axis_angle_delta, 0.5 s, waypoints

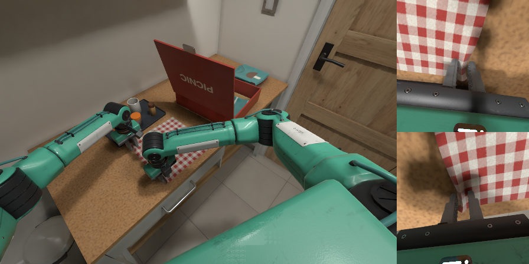R 507 -54 13, 2 -3 -100, 37 -93 3, 19. L 711 30 13, 1 -3 -100, -37 93 -3, 19. Base. Head -24 48. Camera 125 -31 682, 61 -27 -75, -41 -91 0

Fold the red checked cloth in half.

right position: 0.3 -0.9 -0.5; rotation: -0.93 -0.35 0.04 2.6; gripper: 0.7
left position: 0.3 -0.8 -0.5; rotation: -0.95 -0.31 0.04 2.3; gripper: 0.9
base: 0.0 0.0 0.0
head: 0.0 0.1
